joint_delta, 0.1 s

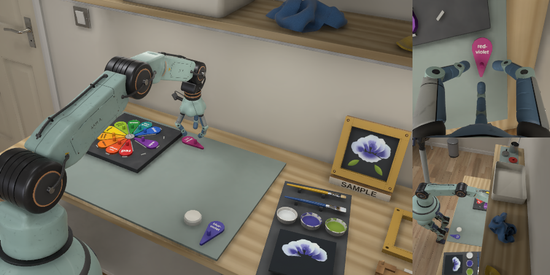R joints -1 61 45 2 62 41, 690 21 73, 8 3 -100, 75 -66 4, 49, tips 0 -32 146, 28 16 146, -28 16 146. Torso joints 282. Base. Camera -472 -698 912, 73 42 -54, 50 -86 1

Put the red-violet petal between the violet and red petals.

R506532446502533499499i500500500m500500500 B500500500
